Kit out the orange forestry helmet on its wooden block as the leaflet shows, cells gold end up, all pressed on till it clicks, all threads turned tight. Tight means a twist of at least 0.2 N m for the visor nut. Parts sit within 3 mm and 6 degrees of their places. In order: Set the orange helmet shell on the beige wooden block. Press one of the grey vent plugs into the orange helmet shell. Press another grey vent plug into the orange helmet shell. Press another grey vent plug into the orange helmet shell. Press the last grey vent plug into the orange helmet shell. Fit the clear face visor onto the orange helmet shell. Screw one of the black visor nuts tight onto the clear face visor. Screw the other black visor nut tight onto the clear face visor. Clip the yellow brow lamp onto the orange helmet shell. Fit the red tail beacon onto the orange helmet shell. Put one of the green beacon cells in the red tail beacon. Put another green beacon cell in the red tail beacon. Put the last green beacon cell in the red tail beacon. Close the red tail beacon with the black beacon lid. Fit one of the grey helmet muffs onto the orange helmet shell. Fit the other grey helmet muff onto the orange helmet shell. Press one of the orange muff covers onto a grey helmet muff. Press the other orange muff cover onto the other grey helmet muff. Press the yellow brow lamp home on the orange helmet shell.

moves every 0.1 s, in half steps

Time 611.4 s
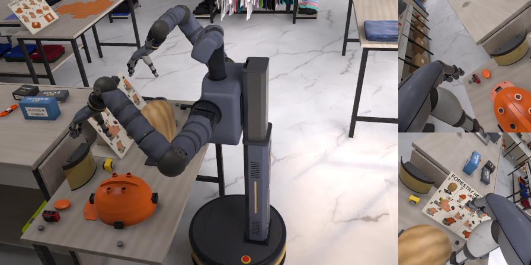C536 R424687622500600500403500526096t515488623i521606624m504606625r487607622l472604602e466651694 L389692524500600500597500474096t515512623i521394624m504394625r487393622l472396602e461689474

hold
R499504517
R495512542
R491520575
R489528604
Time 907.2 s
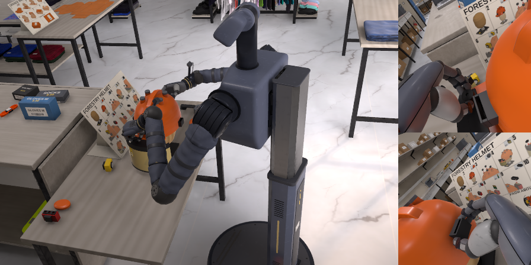C536 R439738654473518405404499527029t515524624i524568625m507568625r490543556l478542551e551720673 L409745586491596526596515477018t514468623i524434625m506436624r490460561l479460555e447742497

L494502501497582500500t503489497i499508498m500504499r500500497l500500498
L496502499498602499500t502486496i499509498l500500498
L496500499501602498500t502484495m500505499r499499498
L494500501501598498500t502482494i498511497m500506498l500499499
L495500503503598500500l500499499
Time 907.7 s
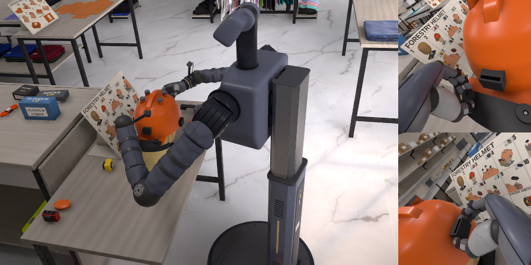C536 R439738654473518405404500527029t515524624i524568625m507568625r490543556l478542551e551720673 L408745585513597521546513412018t516468624i524434625m506436624r490459557l479460552e435727481

L495500503503598500500t502481493i498513496m499508497r500499499e459470542
L496500505501604498500t502481494l500499499
L498500506500612500500t501483495i498512497m500506498
L499498504503590500500t501492498i499505499m501502499
L500498503503550500500t500501500i499500500m501499500r500501501l500501501
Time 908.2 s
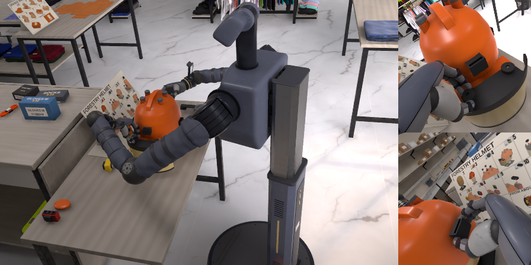C536 R439738654474518405404500527029t515524624i524568625m508568625r490543556l478542551e551720673 L407745586526596502454515413019t516468624i524433626m506437624r490459556l478458551e424719501

L503498500500520500500t500502500i500498500m500498500
Lt499503500i500497500m500497500
Lt500503500i500497500m500497500
L500500500
Lt500502500i500500499
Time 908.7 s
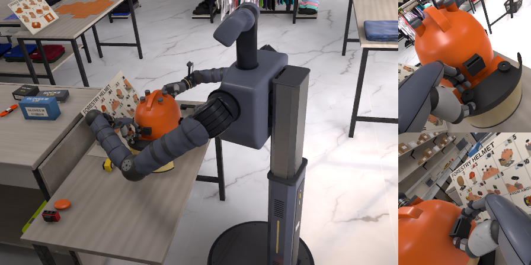C536 R439738654474518405404499527029t515524624i524568625m507568625r490543556l478542551e551720673 L408745586526596501450514415027t516473624i524429626m506433624r490460557l478459552e424718504

L500500500500494500500t499502500m500499500r500500503l501501503
L500500500500486500500t499503501m500498501r500501504
L500502497499452502500
L502502494499410502500r500500502l500500502
L505502491500394500500t500503500r500500502
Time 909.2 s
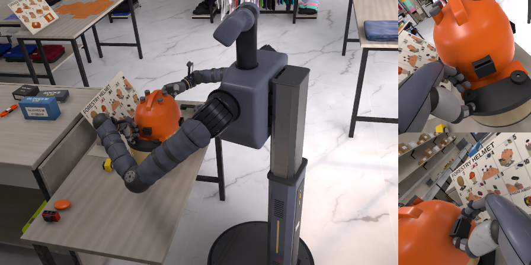C536 R439738654474518405404499527029t516524624i524568625m507568625r490543556l478542551e551720673 L408745586522597511494513401028t515473624i524430625m506431625r490460562l478460556e427721492

L508502493503396500500t500504500r500500502l500500502e554542426
L507502498503400500500t500504500r500500502e557552461
L507502501501400498500t500503500l500500502
L506502502500400500500t500499500i500502500m500502500r500499503l501501503e548554520
L506502502502398501500t501496499i500501500m500502499l501501502
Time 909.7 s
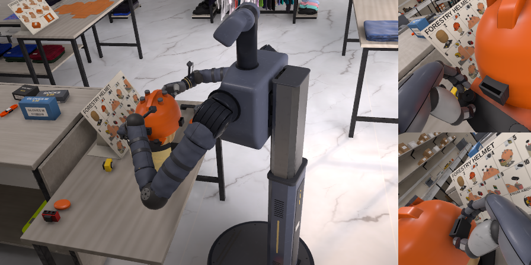C536 R439738654473518405404499527029t516524624i524568625m508568625r490543556l478542551e551720673 L408745585504596526576514436029t515475624i524431625m506432625r490460565l479461559e440733484

L506502502502394501500t501489498i499503499m500505498r500499499l500500499
L505500504500416500500t502484497i499506499m500507498r500500497l500500497
L502498504500452500500t502483495i499508498m500508497l501500497
L499500502499486502500r500500497l501499497
L500502500499508502500t503484495i499510498m499509497r500500497
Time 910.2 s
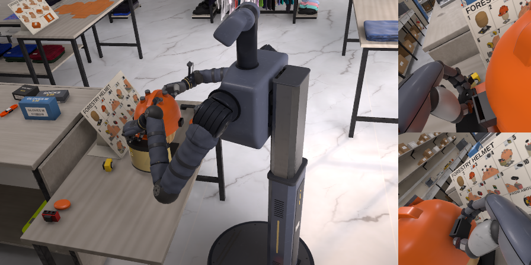C536 R439738654473518405404499527029t515524624i524568625m508568625r490543556l478542551e551720673 L409745586491596526597515480019t514468623i523433625m506435624r490460562l479461556e448743499

L498502499499542502500l500500498
L496502499498582499500r500500497l500500498
L494502501498602499500t502483495m500508498l500500498
L494500501500602500500
L494500501503598500500i499510497r499499498l500499498
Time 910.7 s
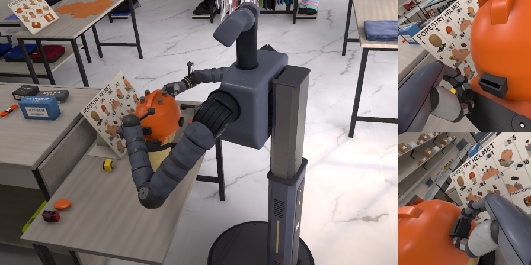C536 R439738654473518405404499527029t516524624i524568625m508568625r490543556l478542551e551720673 L408745585511597523554514417018t515468623i523434625m506437624r491460558l479460553e439731483

L495500503503598500500
L495498503503598500500e456470542
L496500505500604500500r500499499l500499499
L499500507500612500500t501485495m500506498
L501498506503588500500t500493498i499505499m500503499
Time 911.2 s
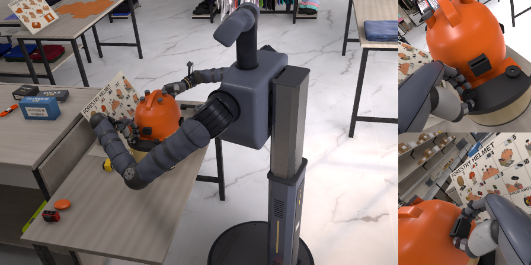C536 R439738654474518405404500527029t516524624i524568625m508568625r490543556l478542551e551720673 L408745586526597505463514408018t516468623i524434625m506437625r490458556l478458551e426721496

L500498503503550500500t500501500i500499500m500499500r500501501l500501501
L503498500500514500500t500501500i500498500m500498500
L501500498499492502500t500502500i500497500m500497500
L501502496499454502500t500502500i500497500m500497500
L502502494500410500500t500502500i500498500
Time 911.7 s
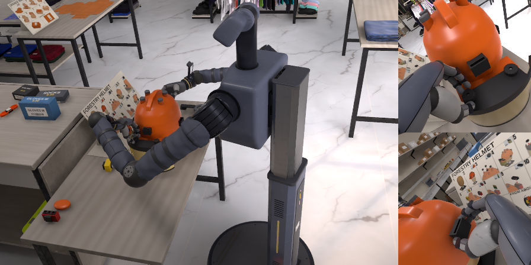C536 R439738654474518405404499527029t516524624i524568625m508568625r490543556l478542551e551720673 L407745586525597507473514405024t516471624i524430625m506434625r490459557l478459552e426720498

L505500494501394498500t500502500i500501500e553540404
L507500495501396498500i500502500e559546432
L507502498500398500500t500503500m500499500e554544458
L506500499500400500500r500500501l501500501
L506500502502400501500t500502501i500502500m501500500r500500509l501502508
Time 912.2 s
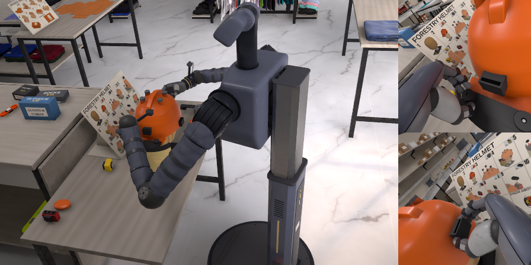C536 R439738654473518405404499527029t516524624i524568625m508568625r490543556l478542551e551720673 L408745585511597523555513418026t515473623i524431625m506432625r490459558l478459552e439731483

L506500502502396501500t500498500m501502500r500500508l501501507e551564558
L505500504502394501500t501490498i499504499m500505499r500500503l500500503
L505500504502418501500t501485496i499507498m500507498r500500497l501500497
Rt506544480i497475491 L503498502502452501500t502482495i499509498m500508497r500500497l501500497
L500500500500484500500m500508497r500500497l501499498
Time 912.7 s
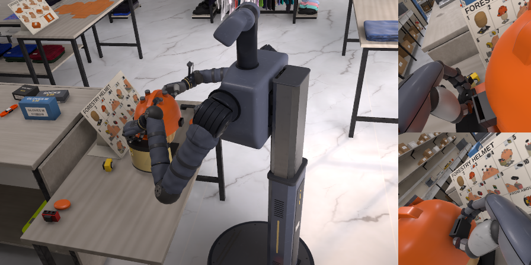C536 R439738654473518405404499527029t516524624i525568625m508568625r490543556l478542551e551720673 L409745586491596526597514481019t514468623i524434625m506435624r490460562l479461556e449744499

L498500499499508502500i499510498m499509497r500500497l500500498
L496500499499542502500t503483495m499510497l500500498
L494502498499580502500r500499497l500500498
L494502498500602500500m500508497l500499498
L493500499500606500500
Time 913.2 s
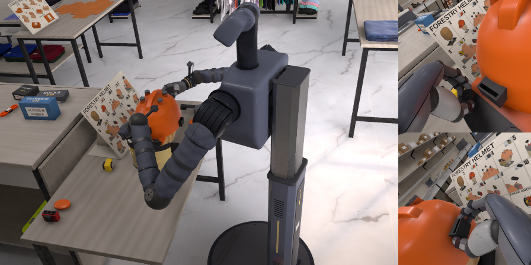C536 R439738654473518405404499527029t517524624i525568626m508568625r490543556l478542551e551720673 L409745586507597525568514428018t516468623i524434625m506437625r490459558l479460553e443736486

L493498502501602498500r500499498l500499499
L493498502503600500500e453454508
L495498503503600500500
L496498505502606501500r499499499l500499499
L498498506502612501500t501485495i499509497m500507497
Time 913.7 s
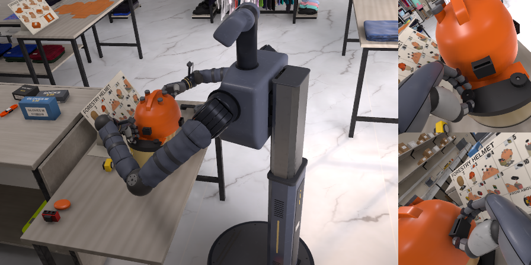C536 R439738654473518405404500527029t516524624i525568626m508568625r490543556l478542551e551720673 L408745586524597509479514403018t516468624i524434625m506437625r490458556l478458551e429723491

L499498504501586498500t500494498i499504499m500503499r500499500
L500498503501546498500t500501500i500499500m500499500r501501500l500501501
L503498500500510500500t500502500i500498500m500498500
L501498498500488500500t500502500i500497500m500497500
L501500496499450502500t500502500i500496500m500496500
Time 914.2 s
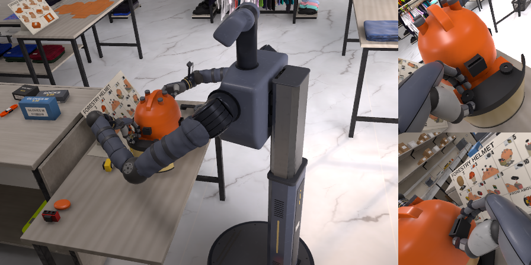C536 R439738654474518405404500527029t516524624i525568626m508568625r490543556l478542551e551720673 L408745586526596504459515410024t516471624i524431625m506434625r491458556l478459552e425720502

L502502494499408502500t500502500i500498500
L503500492500394500500t500502500r500500502l501500501
L505500494501398498500t500503500e546526424
L507500498503402500500l500500501e545532454
L507502501502404501500m500499500r500502503l500501504
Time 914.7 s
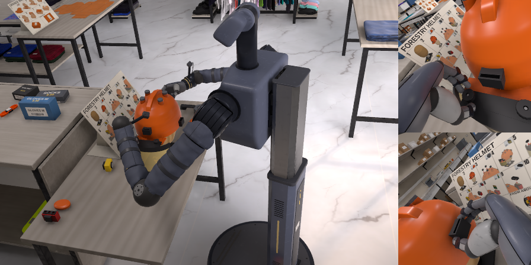C536 R439738654473518405404499527029t516524624i525568626m508568625r490543556l478542551e551720673 L408745585515597521540514409029t516474624i524430625m506431625r491458558l478459553e435727481

L506500502502402501500t499500501i500503500m501501501r499501508l501502507
L506500502500396500500t500498500i500502500m501501500r499501507l501501505
L506500502500392500500t501491498i499505499m500505499r499499502l500500501
L505500504502418501500t502484496i499508498m500508497r500500497l500500497
L503498502500454500500t502482495i499510498m499509497r500500497l501500497
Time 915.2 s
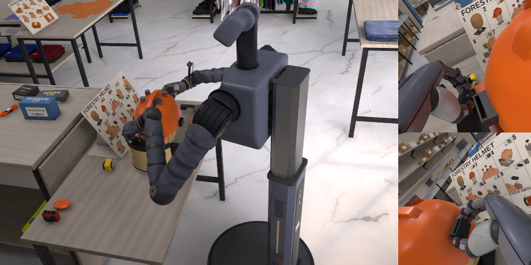C536 R439738654473518405404499527029t516524624i525568626m508568625r490543556l478542551e551720673 L409745586492596527596515478019t515469623i524434625m506435624r490460563l479461557e446741495

L500500500497488500500r500500497l501499498
L498500499499510502500i499509498m500508498r500500497l501499498
L497502498499548502500t501490497i499507498m500505498l500500498
L494502498497584500500m500505499r500499497l500500498
L494502498498602499500t500488497m500505498l500500498
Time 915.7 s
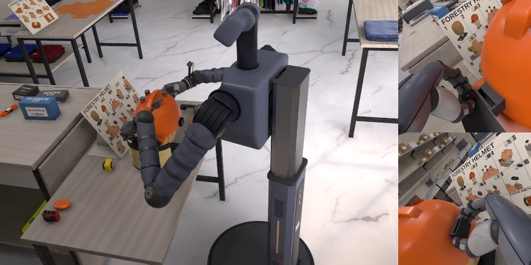C536 R440738654473518405404499527029t516524624i525568626m508568625r490543556l478542551e551720673 L409745586499597526585514449018t516469623i524435625m506436624r490460559l479460554e442737488

L494500498501602498500t500486496i499508498m500506498r500499498l500499498
L493500499503598500500t501483494i498509497m500507497r500499498l500499498
L493500502503596500500i498510497e460458509
L493498502502596501500t500482494i498511497m500509497r500499499l500499499
L495498503502604501500r499499499
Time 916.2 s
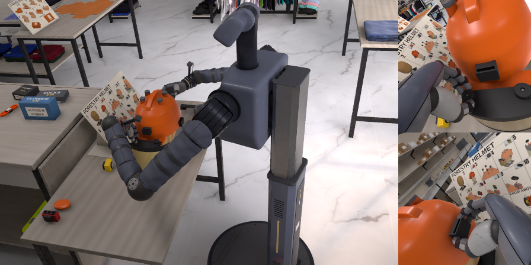C536 R439738654473518405404499527029t517524624i525568626m508568625r490543556l478542551e551720673 L408745586521597514502514401018t516468623i524434625m506436624r490458556l478459551e431723485

L496500505500612500500t500484495i499511497m500508497
L499498504501588498500t500493498i499505499m500504499r500499500
L500496503501550498500t500501500i499500500m500500499r501501500
L502498501500522500500t500502500i500498500m500498500
Lt499502500i500497500m500496500r500501500
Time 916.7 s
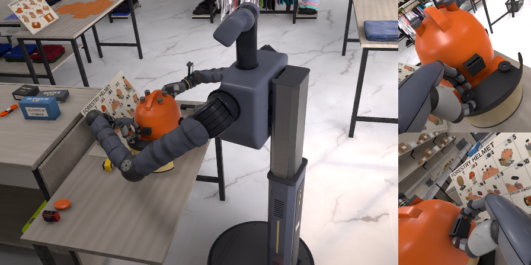C536 R439738654473518405404499527029t516524624i525568626m508568625r490543556l478542551e551720673 L408745586526597501450514415022t517470624i523433625m506435624r491458556l478458551e423718503

Lt499502500i500497500
Li500498500m500498500
Lt500502500r500500501l500501501
Lt499503500m500499500r500501504l501502503
L500500500500494500500m500499501r500501503l501503504
L500500497500486500500t499503501m500498501r500501506l501501505
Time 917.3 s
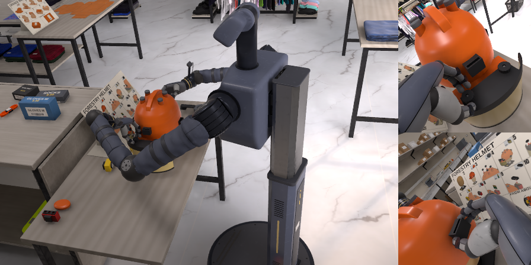C536 R439738654473518405404499527029t516524624i525568626m508568625r490543556l478542551e551720673 L408745586526597501451514414028t516474624i524430625m506432625r490460559l479460554e424718503

L501502496500452500500
L501502496500412500500r500501503l500500502
L503502492501394498500r500500502l500500502e549534401
L507502495501396498500t500502500r500500502e556544430
L507502498501400498500l500500502e554546458
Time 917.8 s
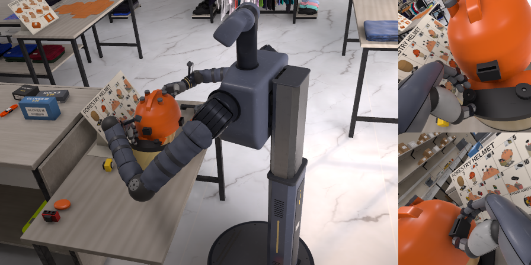C536 R439738654473518405404499527029t517524624i525568626m508568625r490543556l478542551e551720673 L408745585520597516513514402030t515475624i524430625m506430625r490460564l479461558e433725484

L504502501501402498500
L506502502501402498500t500499500i500502500m500502500r500500501e546554519
L506502502500398500500t500495499i500503499m500503499
L506502502500394500500t501489498i499506499m500506498r500499498l500500498
L505500504502416501500t502484496i499508498m500508497r500500497l501500497
